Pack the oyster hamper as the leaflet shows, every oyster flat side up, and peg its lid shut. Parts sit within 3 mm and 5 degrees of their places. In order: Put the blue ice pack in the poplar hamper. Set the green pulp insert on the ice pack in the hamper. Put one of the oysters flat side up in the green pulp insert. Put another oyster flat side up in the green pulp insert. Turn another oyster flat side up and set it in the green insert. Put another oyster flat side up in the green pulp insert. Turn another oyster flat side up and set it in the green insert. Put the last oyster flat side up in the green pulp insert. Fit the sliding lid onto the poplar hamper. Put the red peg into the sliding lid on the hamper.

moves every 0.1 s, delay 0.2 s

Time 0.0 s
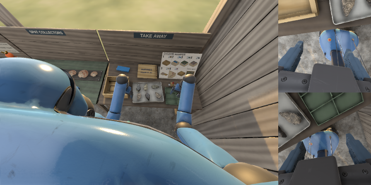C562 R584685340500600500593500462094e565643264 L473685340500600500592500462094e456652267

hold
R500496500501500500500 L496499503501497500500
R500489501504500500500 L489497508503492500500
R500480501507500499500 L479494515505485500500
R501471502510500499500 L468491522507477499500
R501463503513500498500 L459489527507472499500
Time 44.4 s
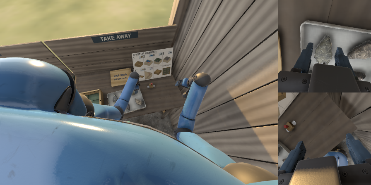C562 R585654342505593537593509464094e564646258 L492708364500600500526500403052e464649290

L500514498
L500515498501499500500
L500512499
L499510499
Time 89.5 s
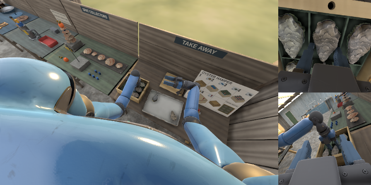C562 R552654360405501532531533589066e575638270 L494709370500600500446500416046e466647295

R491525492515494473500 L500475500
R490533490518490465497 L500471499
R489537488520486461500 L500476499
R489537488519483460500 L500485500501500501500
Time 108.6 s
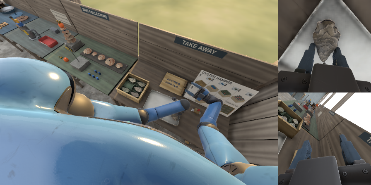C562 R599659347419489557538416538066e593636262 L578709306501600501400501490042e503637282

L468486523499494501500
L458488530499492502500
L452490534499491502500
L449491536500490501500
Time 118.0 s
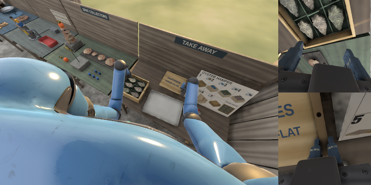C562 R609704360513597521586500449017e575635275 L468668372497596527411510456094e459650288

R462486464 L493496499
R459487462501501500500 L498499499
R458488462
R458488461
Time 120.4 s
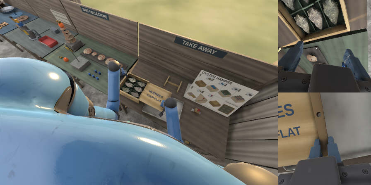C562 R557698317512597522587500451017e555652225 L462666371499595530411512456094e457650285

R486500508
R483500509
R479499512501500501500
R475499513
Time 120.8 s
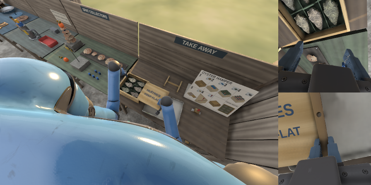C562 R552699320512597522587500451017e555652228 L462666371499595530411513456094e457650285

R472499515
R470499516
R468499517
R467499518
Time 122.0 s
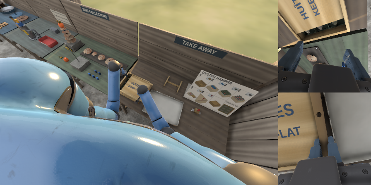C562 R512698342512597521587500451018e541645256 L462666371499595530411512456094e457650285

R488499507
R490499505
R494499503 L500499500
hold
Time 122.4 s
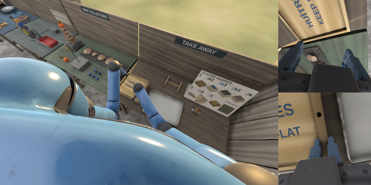C562 R506698346511597522587501451017e536642262 L462666371499595530411512456094e457650285

hold
hold
R500499500500500500515
hold
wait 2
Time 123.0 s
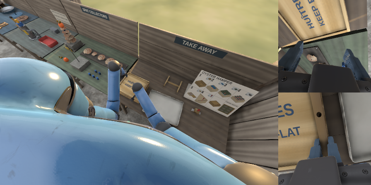C562 R505698347511597521587500451017e535642263 L462666371499595530411513456094e457650285

hold
hold
hold
hold
R500492500
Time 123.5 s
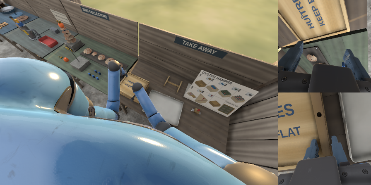C562 R505698347511597522587501451032e536642263 L462666371499595530411513456094e457650285

R500483499
R502480499500501500500
R506481499500502501500
R517485497500505501500
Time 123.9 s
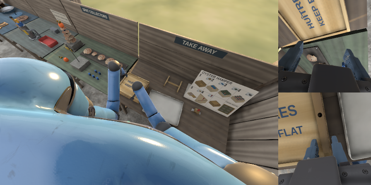C562 R505694346511597522587501451032e536642263 L462666371499595530411513456094e457650285

R530489493499509502500
R545494490498514503500
R555498487498517504504
R560502486498519504500
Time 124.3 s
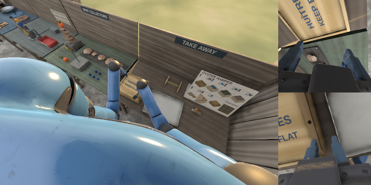C562 R512688345511597520583502444032e539643261 L462666371499595530411513456094e457650285

R561503485497520504500
R561503485497521504500
R561504485498521503500
R561504486498521503500
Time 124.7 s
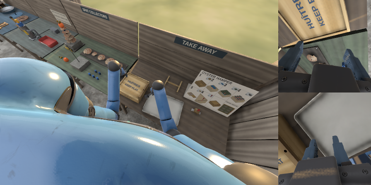C562 R541688338509599513561505421036e549647254 L462666371499595530411513456094e457650285

R562504485498522503500
R562503485498522502500
R561504485498522502500
R561504485499523502500
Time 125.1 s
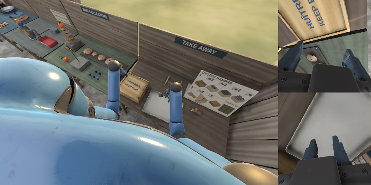C562 R568690331507599508532505405036e557649249 L462666371499595530411513456094e457650285

R561503485499523502500
R561503486499522502500
R562503486499522502500
R562503486499521501500
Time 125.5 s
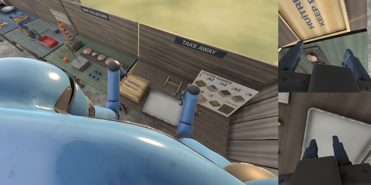C562 R592691325505600504502504400036e563649249 L462666371499595530411513456094e457650285

R561504485499520501500
R558505486499519501500
R554507487499518501500
R542510490499513501500
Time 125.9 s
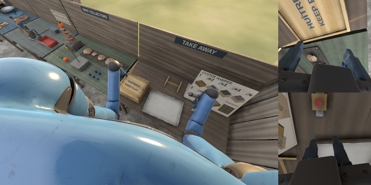C562 R622694318502600501466502406036e573646252 L462666371499595530411513456094e457650285

R528513493499508500500
R515514497500504499500
R505512499500502500500
R500506500
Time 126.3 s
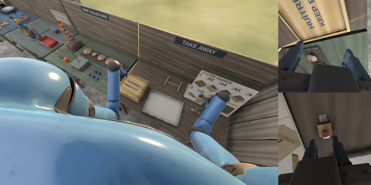C562 R638699313500600500450500413036e582643255 L462666371499595530411513456094e457650285

hold
hold
R500500500
hold
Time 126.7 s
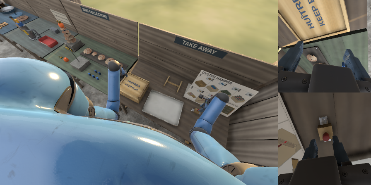C562 R638701313500600500449500414036e583642255 L462666371499595530411513456094e457650285

R499504499
R498507497
R498510497
R499513499
R500513500
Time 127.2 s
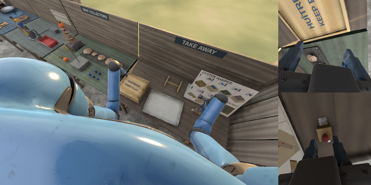C562 R638703313500600500449500414036e583643255 L462666371499595530411513456094e457650285

R500511500
R500506500
hold
hold
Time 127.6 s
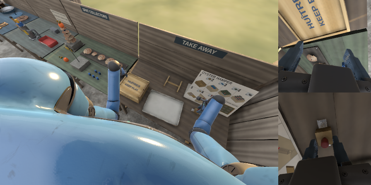C562 R638709312500600500449500414036e583643255 L462666371499595530411513456094e457650285

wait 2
R500500500500499499464
hold
R500500499500500500500
hold
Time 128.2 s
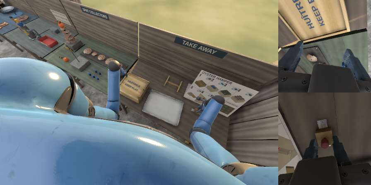C562 R638709313501600500450500414036e583643255 L462666371499595530411513456094e457650285

hold
R499500500
hold
hold
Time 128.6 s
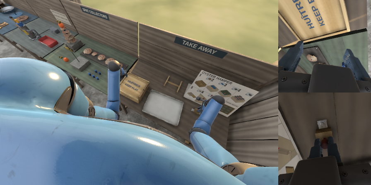C562 R638709312501600500450500414016e583643255 L462666371499595530411513456094e457650285

hold
R500491500
R500482500
R500476500
R498475501
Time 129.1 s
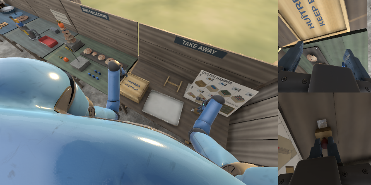C562 R638707312501600500450500414016e582643254 L462666371499595530411512456094e457650285

R491477504500498500500
R480481508500496500500
R466484514499494501500
R454485519499491501500
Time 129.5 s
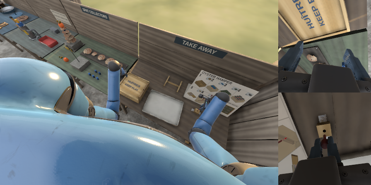C562 R636697313501600500451501413016e582643254 L462666371499595530411513456094e457650285

R446487521499489501500
R442489522499488501500
R441490523500487501500
R441490523500487501500
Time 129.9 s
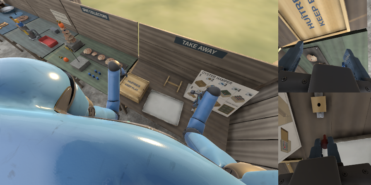C562 R617691321500600499462499408016e574645255 L462666371499595530411512456094e457650285

R441490522500488501500
R441490523500488501500
R440490523500487501500
R441490523501487500500
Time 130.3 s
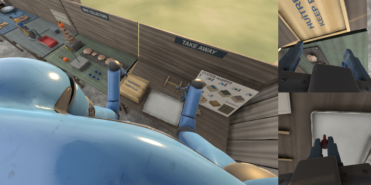C562 R591686331500600498480498402016e566645258 L462666371499595530411512456094e457650285

R441490523501488500500
R441490522501489501500
R441489522501489501500
R441489522500490500500
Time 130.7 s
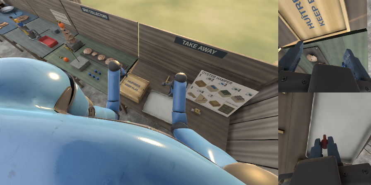C562 R568682340501600499497499400016e558643265 L462666371499595530411512456094e457650285

R440489521500490500500
R441490521501491501500
R443492520501492501500
R447494518501493500500
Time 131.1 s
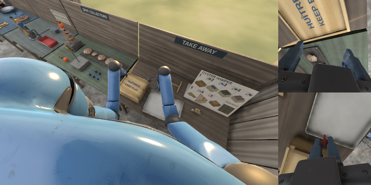C562 R539677351501600499515499401016e549638274 L462666371499595530411512456094e457650285

R458500514501494500500
R471507510501496500500
R486511505
R496511502
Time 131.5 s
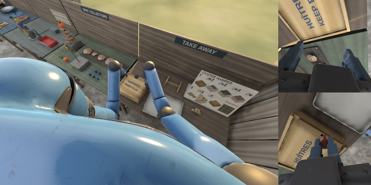C562 R516675359501600500526500404016e538630283 L462666371499595530411513456094e457650285

R500507500
hold
hold
hold
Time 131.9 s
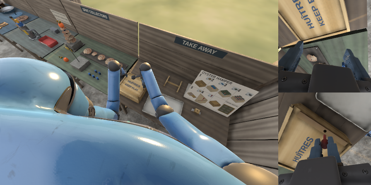C562 R512680360501600501528500404016e536628284 L462666371499595530411512456094e457650285

R500506500
R501514500
R501518500
R501519500
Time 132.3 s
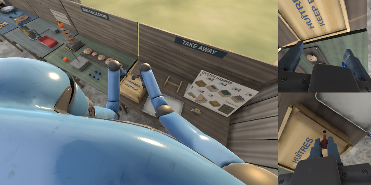C562 R512682360501600500528500404016e537628284 L462666371499595530411513456094e457650285

R500519500
R500518500
R500517500
R500514500
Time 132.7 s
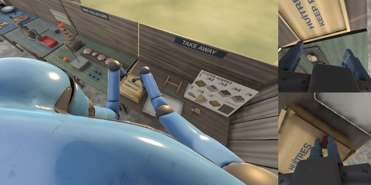C562 R512690360501600500528500404016e536629284 L462666371499595530411513456094e457650285

R500507500
hold
hold
hold
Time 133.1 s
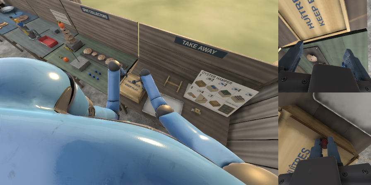C562 R512695360501600501528500404016e536628284 L462666371499595530411513456094e457650285

R500500499
R500500499500500500516
hold
hold
R500500500
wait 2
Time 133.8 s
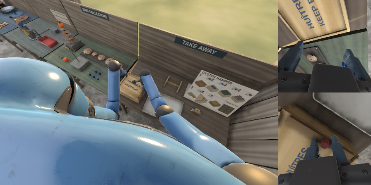C562 R512695360501600501528500404032e536628284 L462666371499595530411513456094e457650285

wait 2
R500492500
R500484500
R500476500
R501468500501500501540
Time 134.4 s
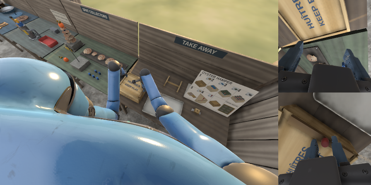C562 R512693360501600501528500404032e536629284 L462666371499595530411513456094e457650285

R503459500503500501540
R504455499505500502540
R504457499506501502540
R504464499506501502540
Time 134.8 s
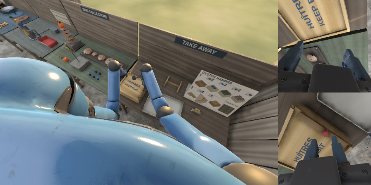C562 R513677360500600504528504404032e537630282 L462666371499595530411513456094e457650285

R503475500504500502540
R502484500502500501527
R501492500501500500500
hold
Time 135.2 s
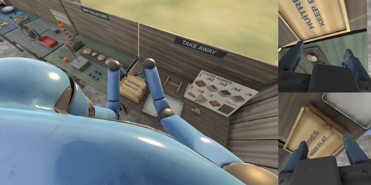C562 R515664360497599512527512404082e539632281 L462666371499595530411513456094e457650285

hold
hold
R500499500
hold
hold
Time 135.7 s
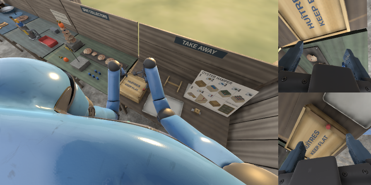C562 R515662360497599513527513405094e539632281 L462666371499595530411513456094e457650285

hold
hold
hold
hold
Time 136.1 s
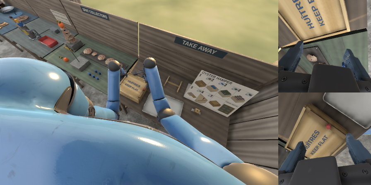C562 R515662360497599512527513405094e539632281 L462666371499595530411513456094e457650285

hold
hold
hold
hold
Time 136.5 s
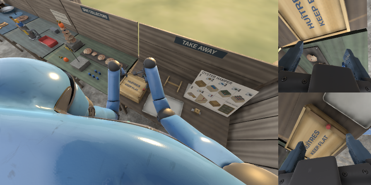C562 R515662360497599512527513405094e539632281 L462666371499595530411513456094e457650285

done
